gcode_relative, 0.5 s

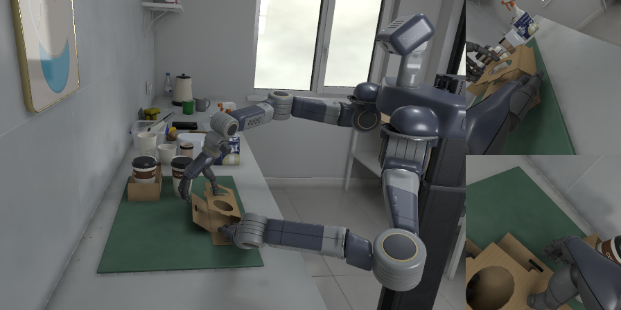R 609 74 82, -20 -8 -98, 91 35 -21, 72, tips 15 4 125, 21 91 125, 4 91 125, -12 91 122, -27 92 108. L 465 218 -26, 6 -20 -98, -27 94 -21, 30, tips 55 -104 74, 25 -143 97, 6 -155 100, -18 -146 97, -40 -123 85. Base. Camera 437 1084 584, 8 -94 -33, -99 -10 6

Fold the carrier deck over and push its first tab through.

T1 G91 G1 X0.1 Y-0.6 Z-20.7 A-2.9 B7.7 C-0.2 S72.9
T2 G91 G1 X-3.4 Y-1.9 Z0.3 A0.0 B-0.1 C2.2 S15.2
T2 M100 (index) 2.1 0.3 -0.8
T2 M100 (middle) -1.2 1.4 1.1
T2 M100 (ring) 0.9 -0.4 1.7
